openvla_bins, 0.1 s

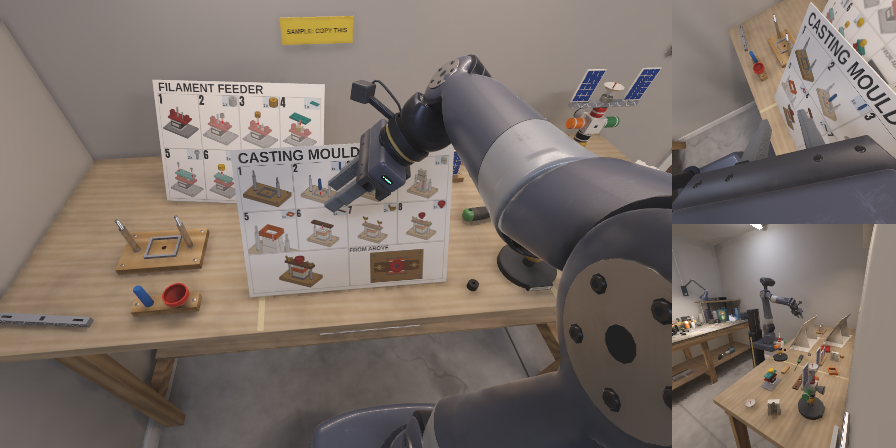R 0 -49 518, -67 45 59, 10 -73 67, 40. Base. Head -5 47. Camera 1510, 0 -68 -73

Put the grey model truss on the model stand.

128 128 128 128 128 128 93 128 135 128 128 128
